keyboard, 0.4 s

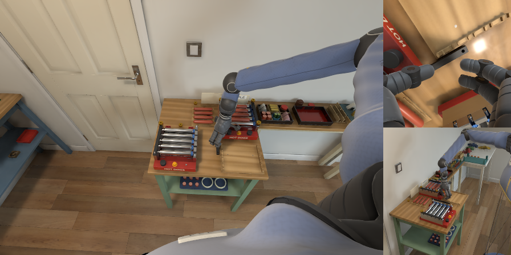R 152 804 557, -5 100 -9, -58 -10 -81, 40, tips 0 -33 159, 15 30 160, -15 31 160. Base. Head -19 51. Camera 867, 0 78 63, 100 0 0

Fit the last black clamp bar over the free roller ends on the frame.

> a3 f5 w21 i3 e38 l3 x15 thumb 0 7 1 index 0 -4 0 middle 0 -5 0
